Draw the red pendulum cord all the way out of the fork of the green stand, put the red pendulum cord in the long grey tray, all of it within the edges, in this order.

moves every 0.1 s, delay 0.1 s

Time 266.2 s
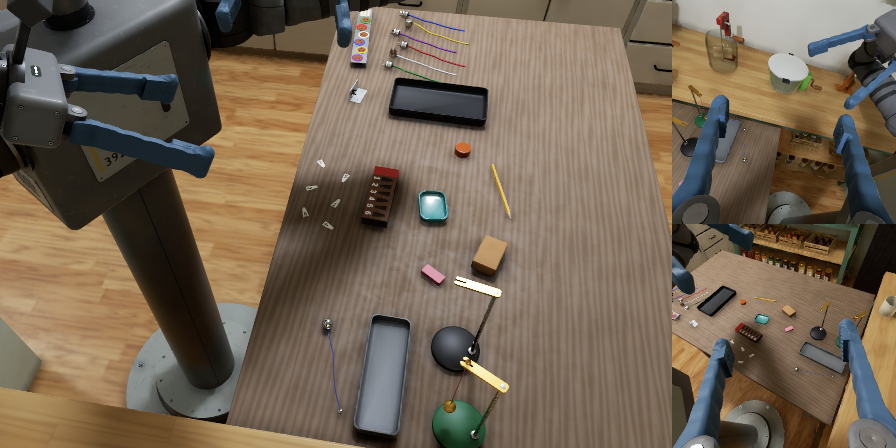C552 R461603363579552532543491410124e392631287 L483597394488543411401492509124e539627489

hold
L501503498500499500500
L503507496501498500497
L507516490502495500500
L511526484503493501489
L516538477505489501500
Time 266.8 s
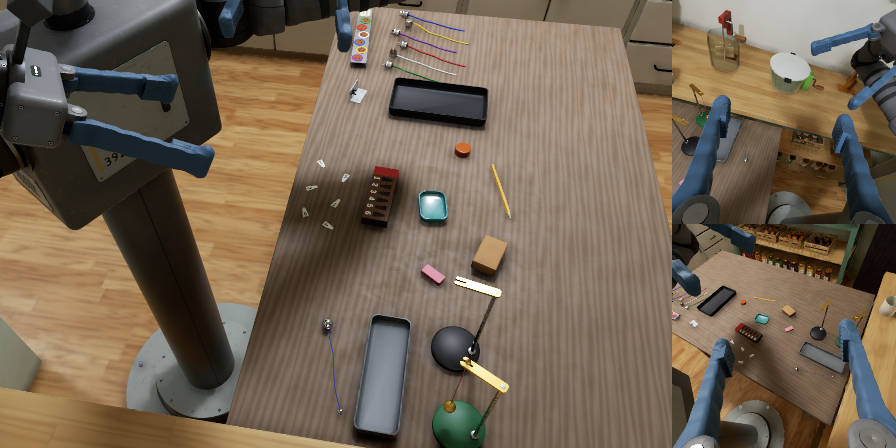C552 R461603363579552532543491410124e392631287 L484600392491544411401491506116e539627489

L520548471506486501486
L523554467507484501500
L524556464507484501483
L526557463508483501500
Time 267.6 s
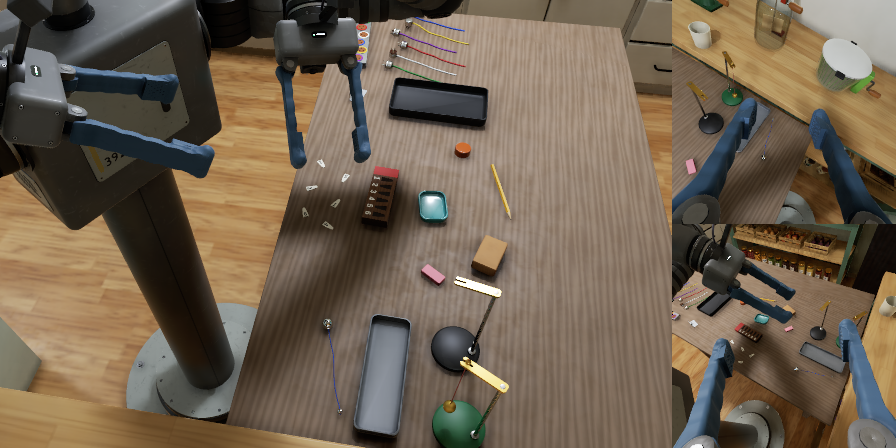C552 R461603363579552532543491410124e392631287 L499633371517557420404490472059e541632475

L528556463508482500492
L529555462508483500500
L530555462507483501500e498499461
L531554462507482501500e497488463
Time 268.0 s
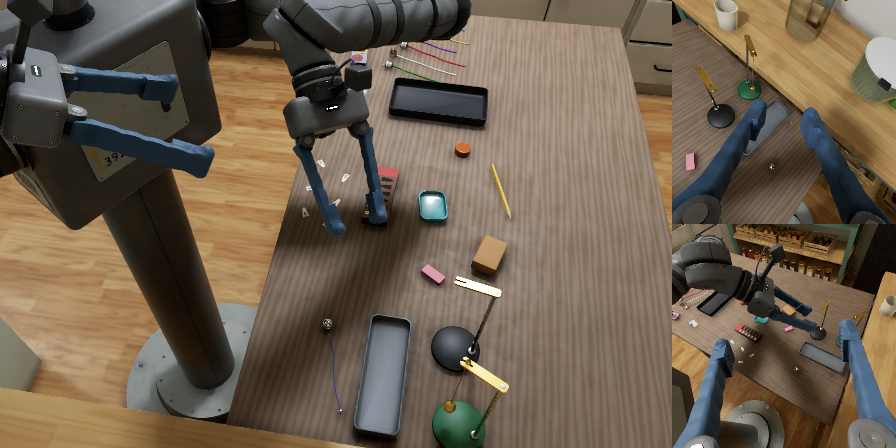C552 R461603363579552532543491410124e392631287 L508651359531564430411492454042e541635463

L532553462507482501500e495477463
L535550461507482501500e493472459
L537548461508483501497e490471457
L537543463507484500500e488473457
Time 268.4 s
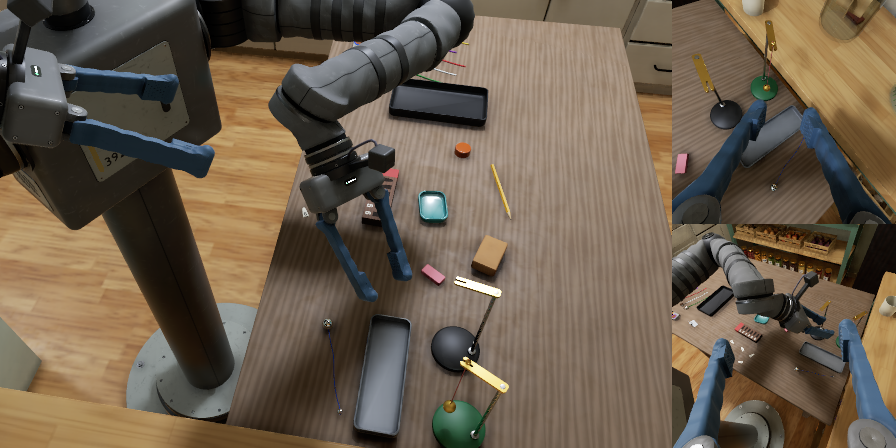C552 R461603363579552532543491410124e392631287 L518668347542570442422495438042e540627450

L535536466506486500500e486475459
L530526472505488500500e487479466
L523516480503491500500e490484475
L515508487e493490485
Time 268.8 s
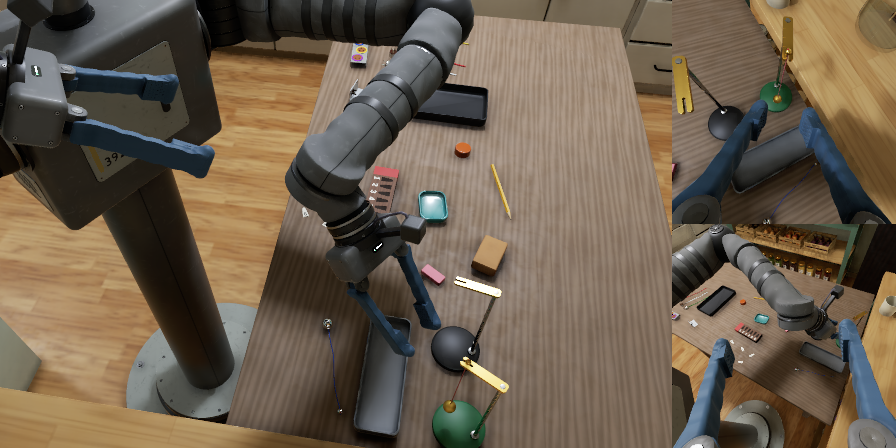C552 R461603363579552532543491410124e392631287 L529679337550574454432500426039e536621438

hold
L503501497500499500500
hold
hold
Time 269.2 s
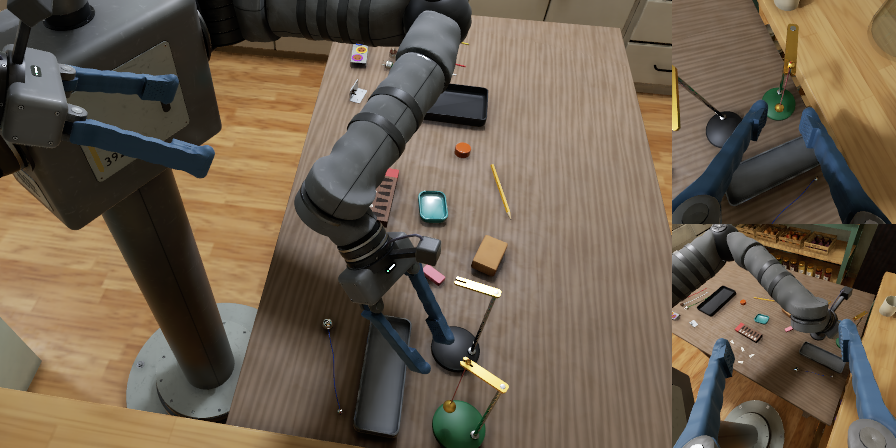C552 R461603363579552532543491410124e392631287 L532681334551574456435500424039e535619437

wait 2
L503501498500500500497
L506503496500500500491
L511507491
L516510487500500500492
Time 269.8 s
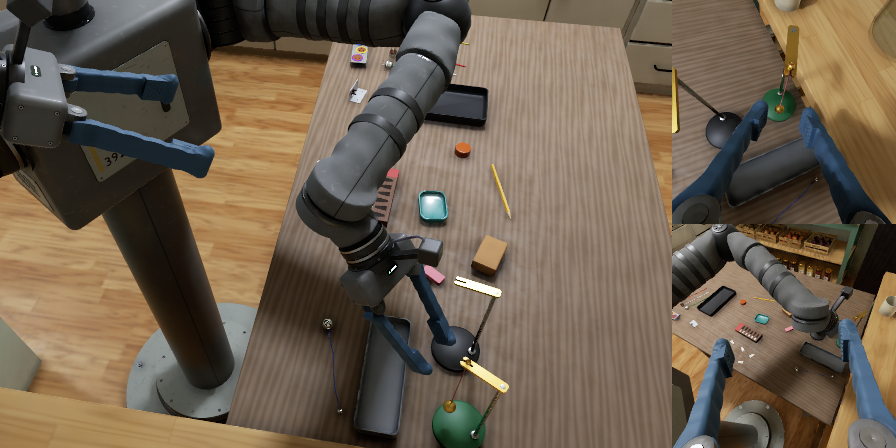C552 R461603363579552532543491410124e392631287 L533681333551574457435500424030e535620436

L520510484
L521510483
L518507485
L513505489
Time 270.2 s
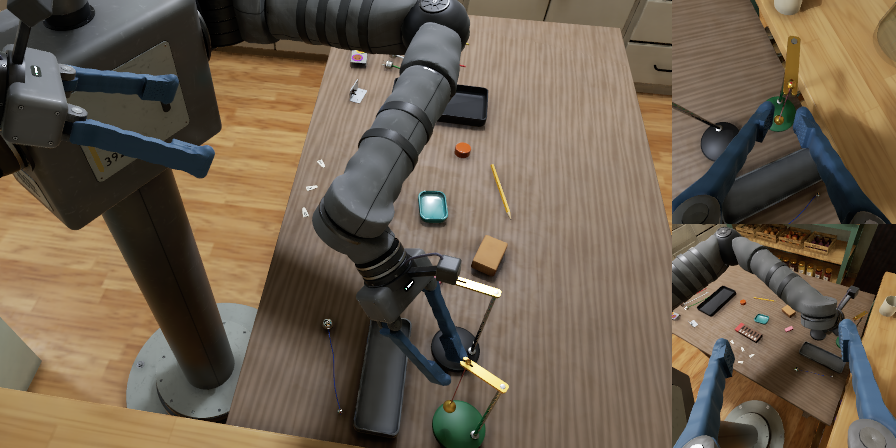C552 R461603363579552532543491410124e392631287 L539684329551574457435500424024e534624434

hold
L504501497500501500497
L501500499
L501500500500500500476
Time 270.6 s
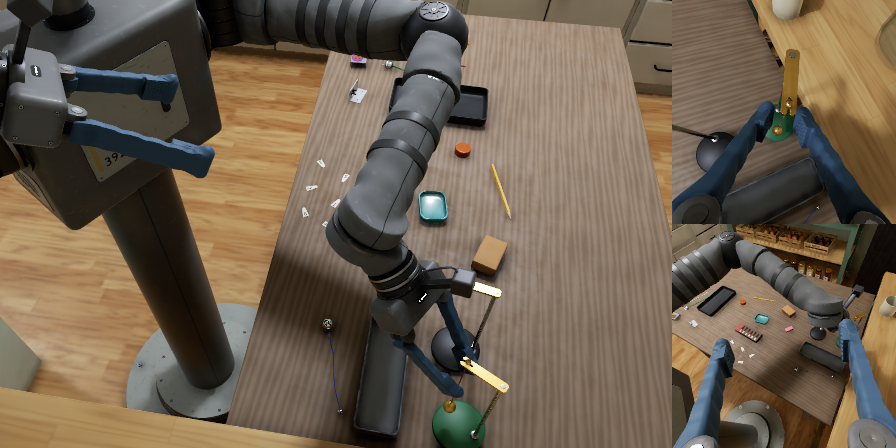C552 R461603363579552532543491410124e392631287 L541685326551574457435500424024e534625433

hold
hold
hold
hold
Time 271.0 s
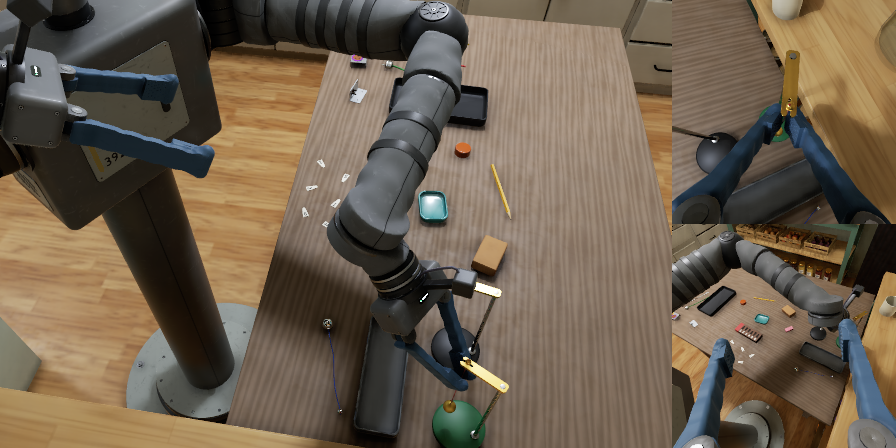C552 R461603363579552532543491410124e392631287 L541685326551574457435500424000e534625433

hold
hold
L498498501
L495497503
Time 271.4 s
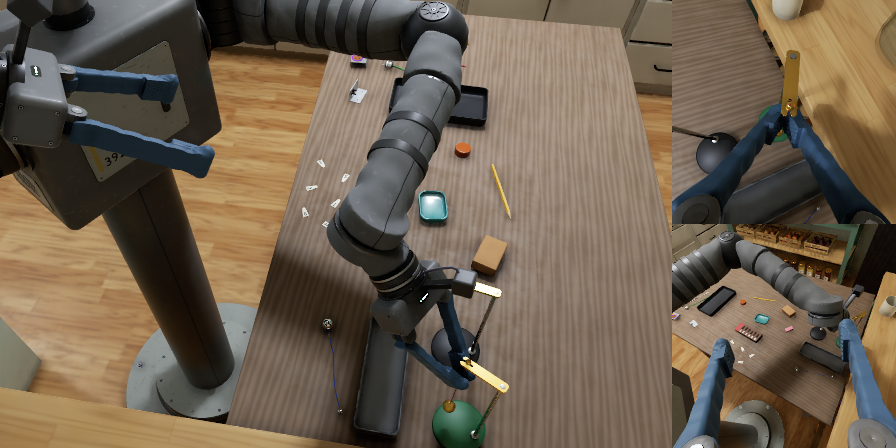C552 R461603363579552532543491410124e392631287 L541685326551574457435500424000e534625433

L490494507
L486492512
L482490515
L480489517
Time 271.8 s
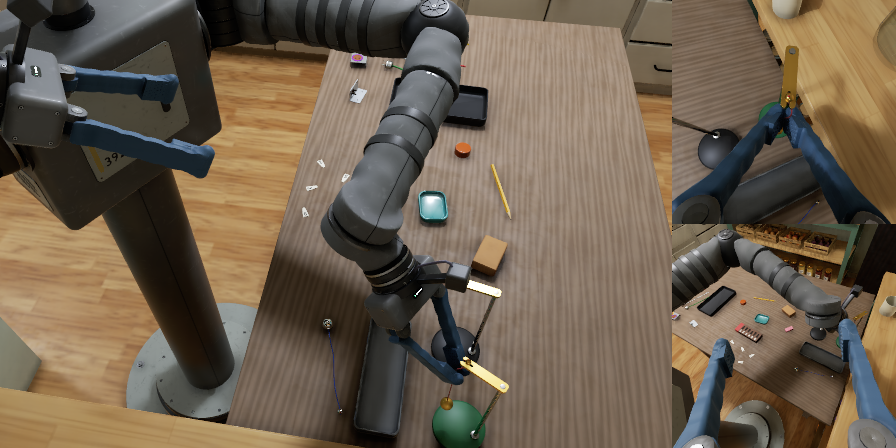C552 R461603363579552532543491410124e392631287 L538683329551574456435500424000e535622435

L479489516
L480490515
L484492512
L489495509
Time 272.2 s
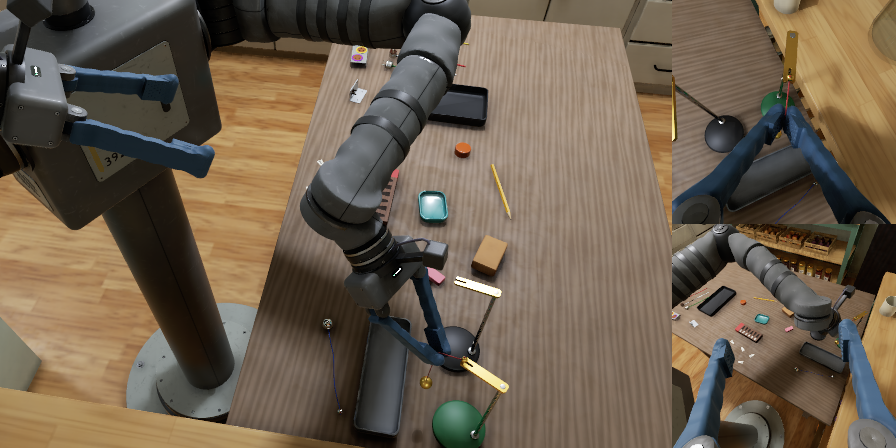C552 R461603363579552532543491410124e392631287 L532680334551574456435500424000e535619437

L494497505
hold
hold
hold
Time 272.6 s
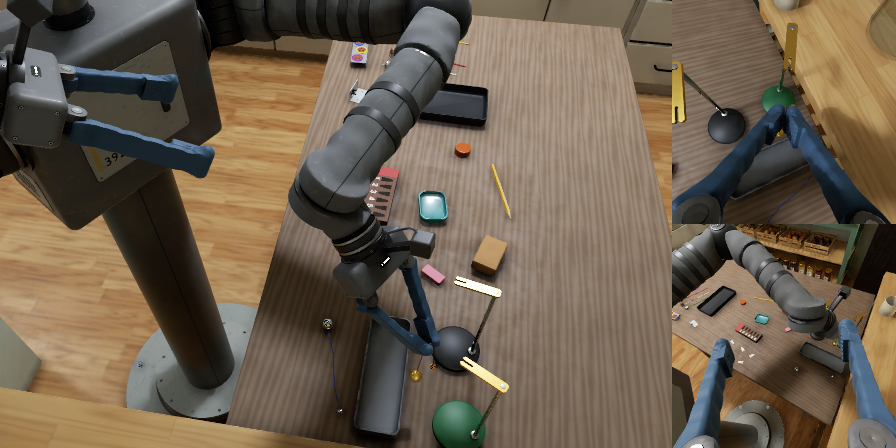C552 R461603363579552532543491410124e392631287 L530679336551574457435500424000e535618437

hold
hold
hold
hold
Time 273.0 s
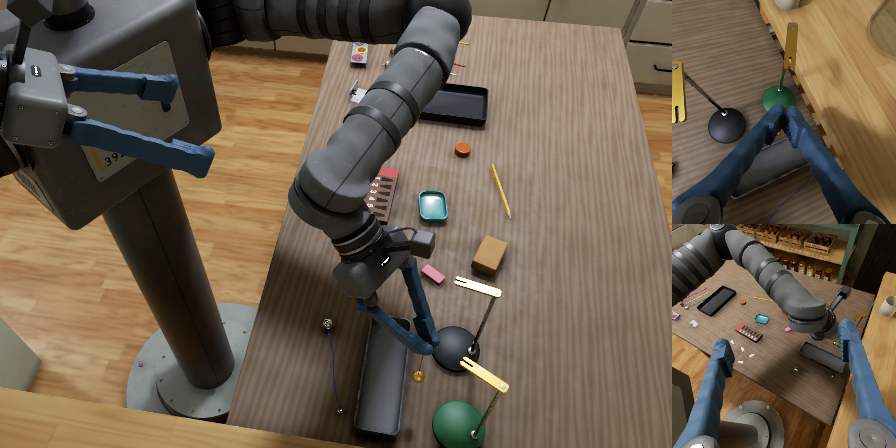C552 R461603363579552532543491410124e392631287 L530679336551574457435500424000e535618437

hold
hold
hold
hold
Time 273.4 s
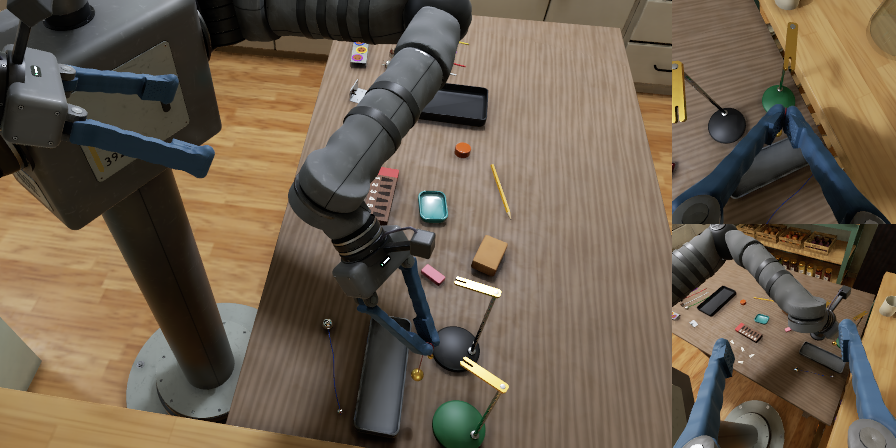C552 R461603363579552532543491410124e392631287 L530679336551574457435500424000e535618437

hold
hold
hold
hold
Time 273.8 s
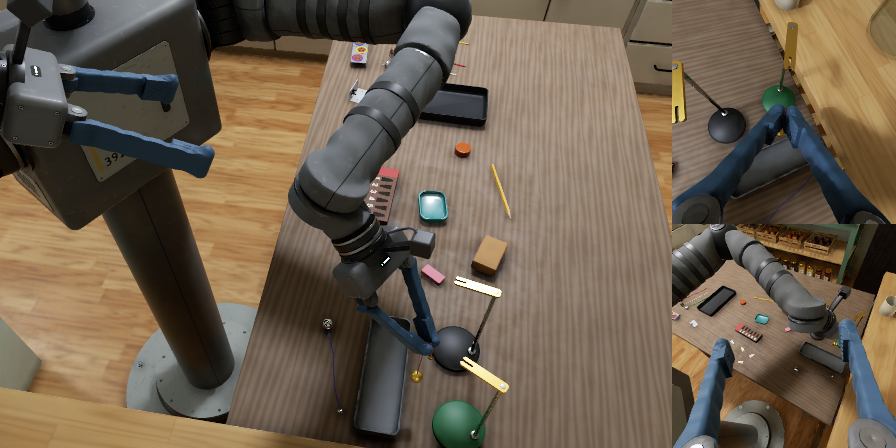C552 R461603363579552532543491410124e392631287 L530679336551574457435500424000e535618437

hold
hold
hold
hold
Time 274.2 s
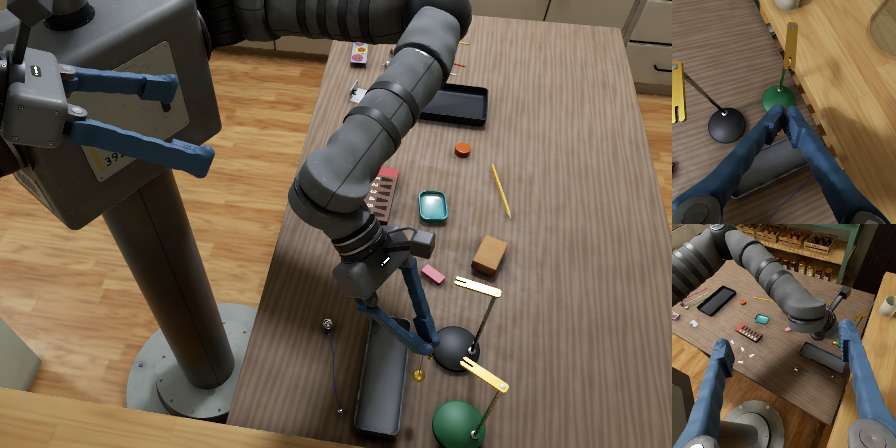C552 R461603363579552532543491410124e392631287 L530679336551574457435500424000e535618437

hold
hold
hold
hold
